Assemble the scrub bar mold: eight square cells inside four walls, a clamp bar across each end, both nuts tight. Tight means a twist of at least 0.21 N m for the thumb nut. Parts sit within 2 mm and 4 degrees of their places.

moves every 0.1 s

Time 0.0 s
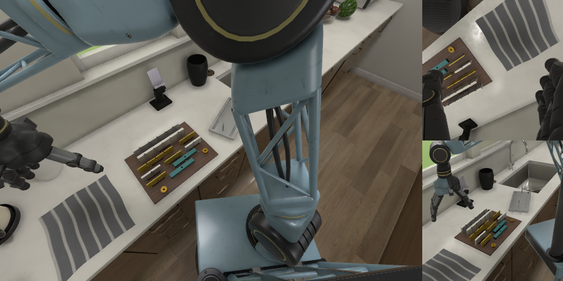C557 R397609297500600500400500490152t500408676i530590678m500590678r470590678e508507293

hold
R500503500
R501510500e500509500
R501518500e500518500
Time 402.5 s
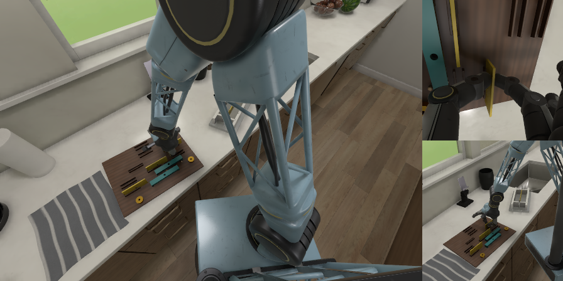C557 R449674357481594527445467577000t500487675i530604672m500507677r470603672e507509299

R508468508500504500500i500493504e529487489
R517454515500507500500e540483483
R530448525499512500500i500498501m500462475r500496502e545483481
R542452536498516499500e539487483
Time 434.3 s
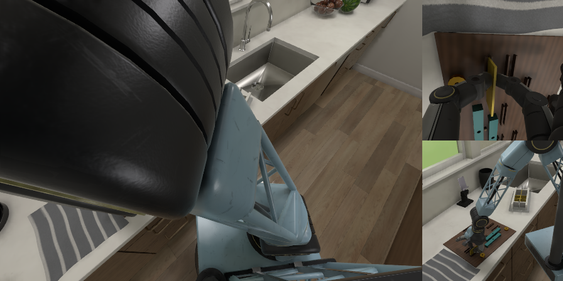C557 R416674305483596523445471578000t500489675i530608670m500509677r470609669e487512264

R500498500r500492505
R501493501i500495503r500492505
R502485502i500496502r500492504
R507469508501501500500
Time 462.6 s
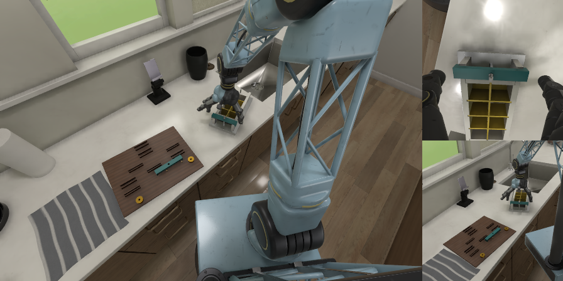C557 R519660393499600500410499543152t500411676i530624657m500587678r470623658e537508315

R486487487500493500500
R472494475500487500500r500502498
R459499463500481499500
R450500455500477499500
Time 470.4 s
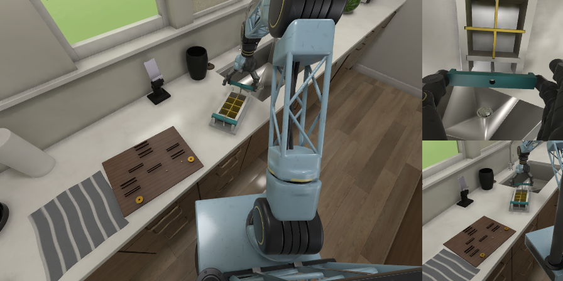C557 R547659449500600500410500544132t500421677i530596676m500576679r470606671e547531349

R499501500501500500500
hold
hold
hold
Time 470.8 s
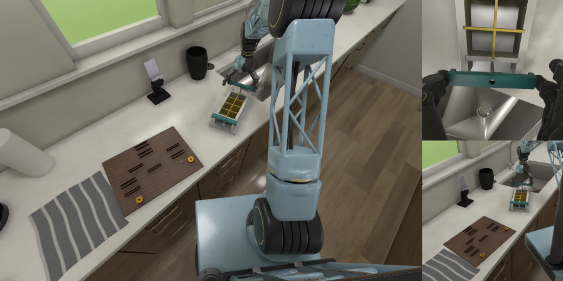C557 R547659449500600500410500544132t500421677i530596676m500576679r470606671e547531349

R500502499
R500503499
R500505499
R500506500
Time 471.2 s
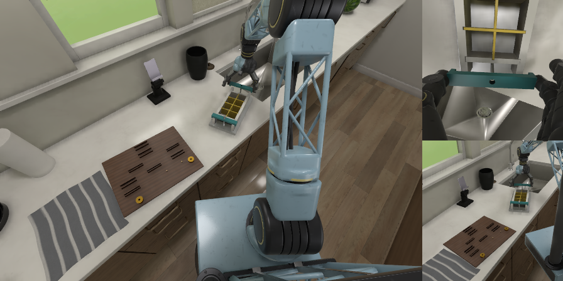C557 R547661449500600500410500544132t500421677i530596676m500576679r470606671e547531349

R500506500
R500506500
R500506500
R500506500
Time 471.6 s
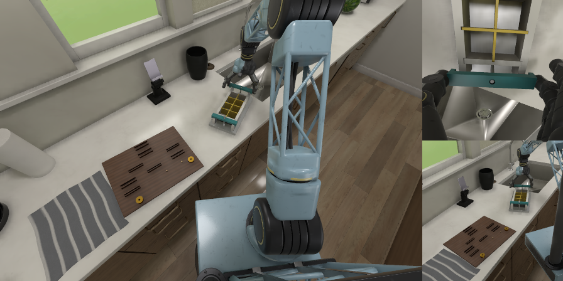C557 R547663449500600500410500544132t500421677i530596676m500576679r470606671e547532351

R500505500
R500505500
R500506500
R500506500
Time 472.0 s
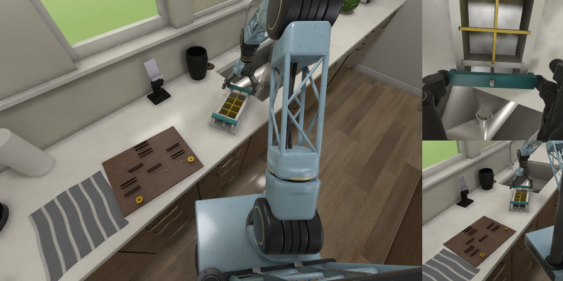C557 R547666449500600500410500544132t500421677i530596676m500576679r470606671e547533352

R500506500
R500506499
R500506499
R500506500
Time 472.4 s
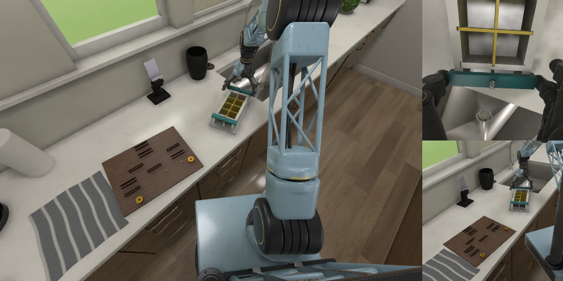C557 R547668449500600500410500544132t500421677i530596676m500576679r470606671e547534352

R500500500
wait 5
Rt500530503i500499501m500452500
Rt500513502i500499500m500478502
Rt500499500i500500499m500500501
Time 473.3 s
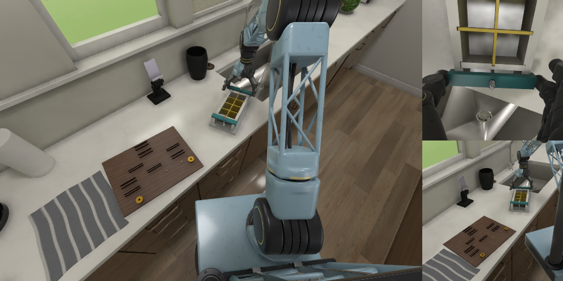C557 R547668449500600500410500544133t500420676i530595676m500576679r470606671e547534352

Ri500501500m500501500
Ri500501500
Rt500500501m500499500
Rt500499501m500501501
Rt500495500i500505497m500505500r500503498
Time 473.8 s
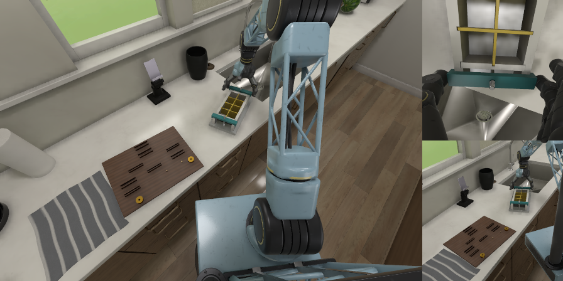C557 R547668449500600500410500544139t500418677i530596676m500579679r470606671e547534352

Rt500494500i500516491m500506500r500510493
Rt500496499i500520488r500514490
Ri500519488r500512490
Ri500513491r500509492
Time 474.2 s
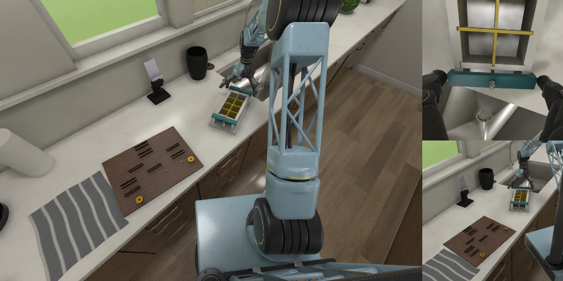C557 R547668449500600500410500544148t500413676i530617663m500585678r470617663e547534352

Ri500509493r500508493
R500494500i500506495r500509492
R500484500
R500476500r500504496
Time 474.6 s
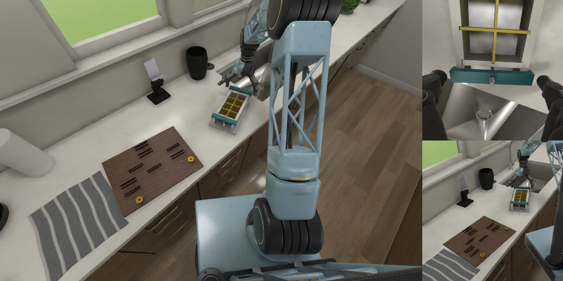C557 R547664449500600500410500544149t500413676i530624658m500585678r470623659e547533351

R500474499
R500479500
R500489500r500503498
hold
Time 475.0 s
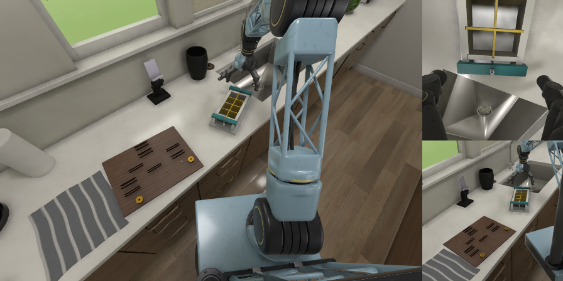C557 R547657449500600500410500544149t500413676i530624657m500585678r470623659e547530348

hold
hold
R499494498t500502500m500499500
R497490495500498500500t500506500m500495500
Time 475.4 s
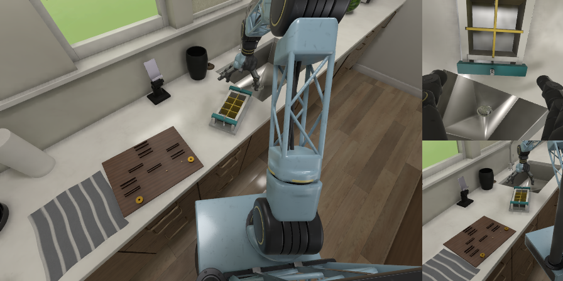C557 R546656448500600500410500543147t500414676i530624657m500584678r470624657e547530348

R491490487500492500500t500509500m500492500
R485495477500487500500t500511500m500490499
R479499466500481500500t500509500m500490499
R474499458500477500500t500507500m500490500
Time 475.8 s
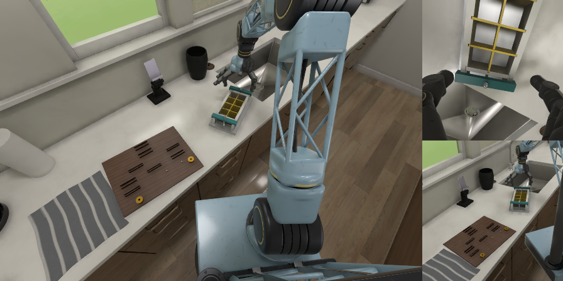C557 R540654438500600501403500524123t500425676i530624657m500572678r470624657e547524341

R472499455500475500500t500505500m500489500
R471500455499474500500t500506500m500489500
R471501454499474500500t500507500m500488500
R471500454499474500500t500508500m500488500
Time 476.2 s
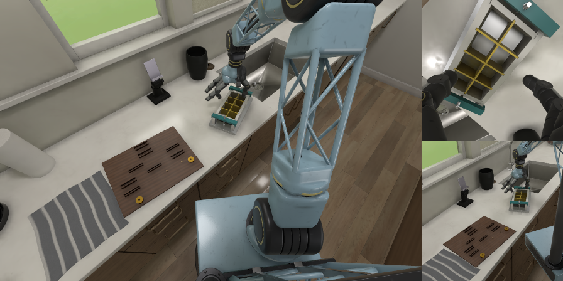C557 R528655419500600501401500487104t500432676i530624657m500559678r470625657e546516330

R471499454500474500500t500508500m500488500
R472499455500474500500t500508500m500488500
R472500454499475500500t500508500m500488500
R471500454499475500500t500509500m500488500
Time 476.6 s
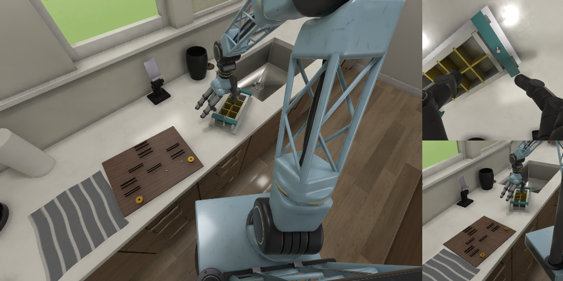C557 R516654401500600501412501452082t500440676i530624657m500545678r470625657e545510319

R471500455499475500500t500509500m500488500
R471500455499474500500t500509500m500488500
R471500454499474500500t500509500m500495500
R471500454499474500500t500510500m500495500
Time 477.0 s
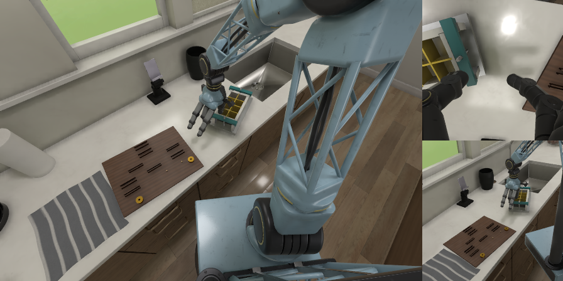C557 R504654383501600501435501424061t500450676i530624657m500534678r470625657e543506310

R472499455499475500500t500511500m500496500
R472500455499475501500t500512500
R471501455500475501500t500512500
R471504454500474500500t500503499m500496499
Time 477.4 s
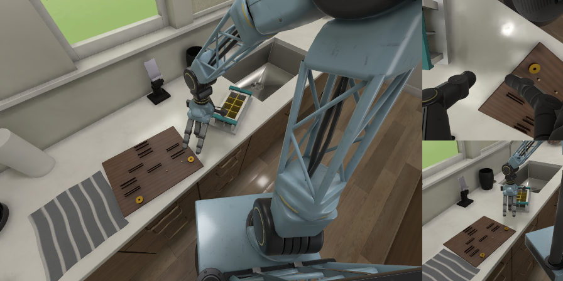C557 R492655364500600501467501406045t500462676i530624657m500530678r470625657e541502301

R471515454499474500500t500511497i500497503m500482495r500495504
R472528456499475500500t500503499i500501499m500501500r500501500
R475539460499477500500t500504500i500501499m500504501
R478541466499481501500t500501501
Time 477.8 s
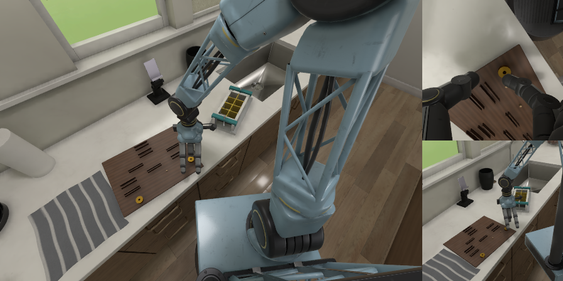C557 R481667347501600501501501400037t500467675i530624657m500527677r470624657e536504303

R485533477499487501500
R492520488500493501500e486507513
R497508495e492503504
Re497501501
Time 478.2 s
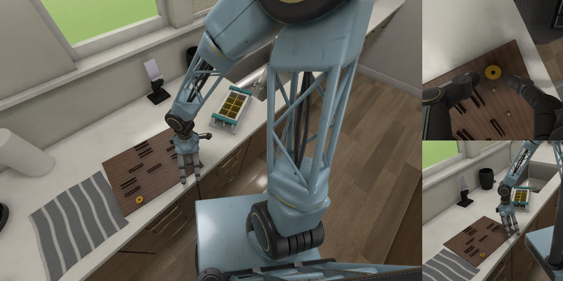C557 R478674342500600500510500400039t500468676i530625657m500529678r470625657e530507310

hold
R501500501
hold
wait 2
R501502499
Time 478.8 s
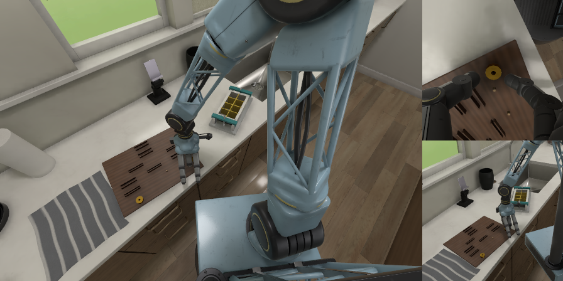C557 R478674343500600500510500400039t500468676i530625657m500529678r470625657e530507310

R501504499
R501505500
R501505500
R500506500
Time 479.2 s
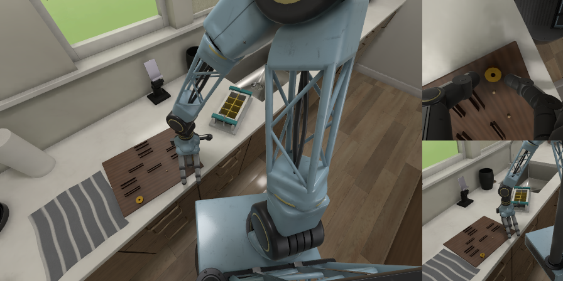C557 R478676342500600500510500400039t500468676i530625657m500529678r470625657e529508312

R500506500
R500506500
R500506500
R500506500
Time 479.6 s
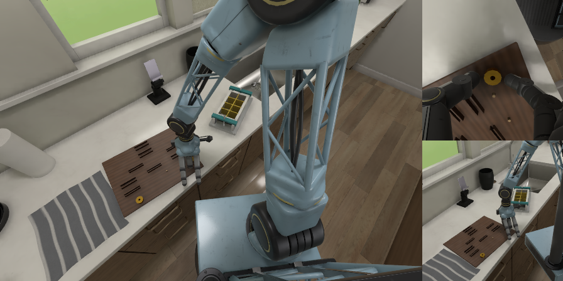C557 R478679342500600500510500400039t500468676i530625657m500529678r470625657e528509314

R500506500
R500506500
R500500500
hold
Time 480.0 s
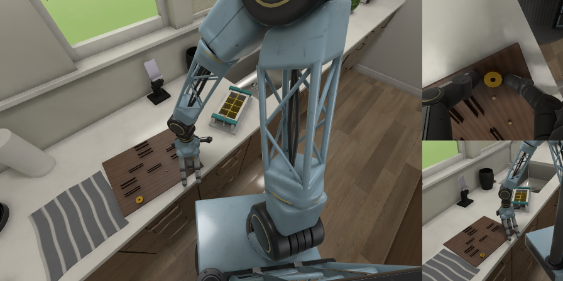C557 R478680342500600501510501400039t500467676i530625657m500529677r470625657e527509315

R500500500
hold
Rm500501501
hold
Rm500500501
Rt500504500m500497500
Rt500507500m500493500
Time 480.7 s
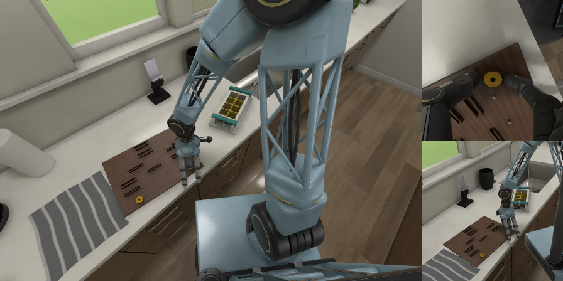C557 R478680342500600500510500400036t500469676i530625657m500528678r470625657e527509315

Rt500510500m500490500
Rt500501500m500498500
Rt500505498i500496503m500491497r500496503
Rt500508497i500493506m500485494r500493506
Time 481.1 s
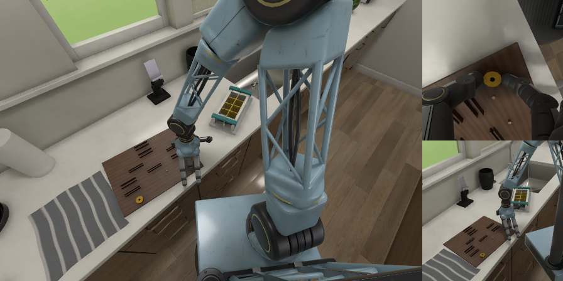C557 R478680342500600500510500400026t500474675i530623658m500523678r470623658e527509315

Rt500511497i500493506m500483494r500493506
Rt500511497i500492506r500492506
Ri500492506r500492506
Ri500492506r500492506
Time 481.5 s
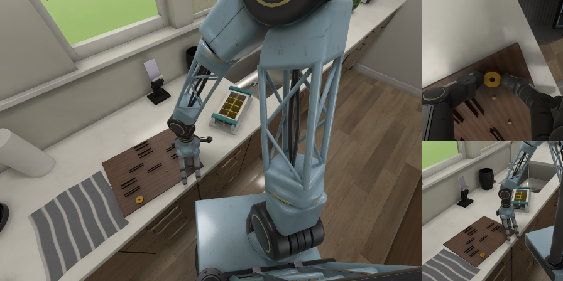C557 R478680342500600500510500400024t500474675i530614666m500522677r470614666e527509315

Ri500492505r500492505
Ri500492505r500492505
Ri500492505r500492505
R500497500i500492505r500492505
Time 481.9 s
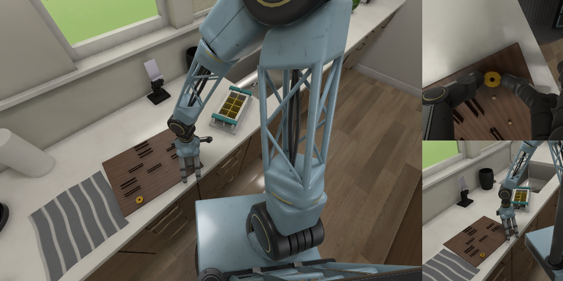C557 R478680342500600500510500400024t500475675i530605672m500522677r470604672e527509315

R501490501i500492504r500492504
R504480504500499500500
R510467511500497500500r500495502e521486475
R515458518500495500500i500496501r500496502e525484468
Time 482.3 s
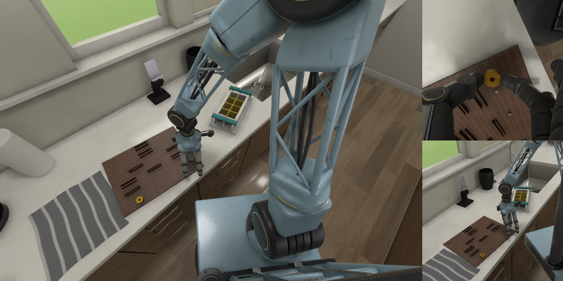C557 R480670345500600501512501401024t500475675i530597675m500522677r470597675e532506309

R523459528500492500500e526487473
R531467538499490500500e524493484
R537477547499488500500e522498497
R542487553500487499500
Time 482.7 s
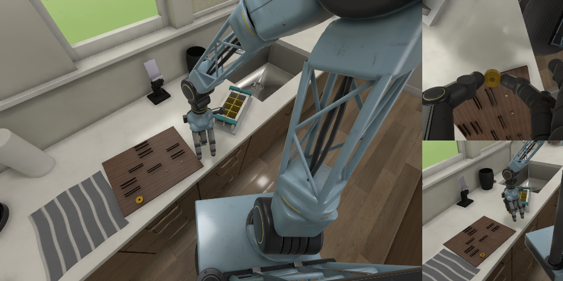C557 R493658361499600500527500404024t500475675i530594676m500522677r470594677e542502301

R542496550500487499500
R532500539500490499500
R522501527501493500500
R516500520501495500500
